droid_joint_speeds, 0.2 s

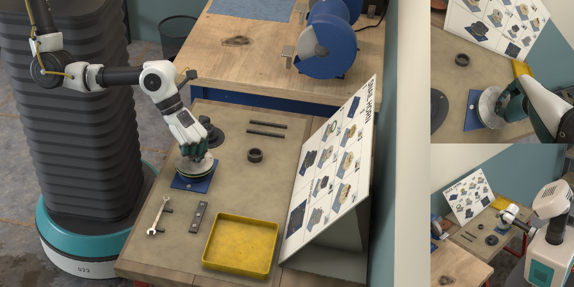R joints 9 25 91 4 -69 34, 486 -439 63, 0 -2 -100, 85 -53 1, 5, tips 16 32 124, 17 58 126, 6 45 63, -10 43 56, -22 42 51. Torso joints 450. Base. Camera 726 -1465 1010, -14 75 -65, 98 18 0

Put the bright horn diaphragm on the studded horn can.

[0.01, -0.03, -0.07, -0.03, 0.06, -0.01, 1.00, 0.000, 0.000, 0.000, 0.000, 0.000, 0.000, 0.000, 0.000, 0.000, 0.000, 0.000, 0.000, 0.000, 0.000, 0.000, 0.000, 0.000, 0.000, 0.00]
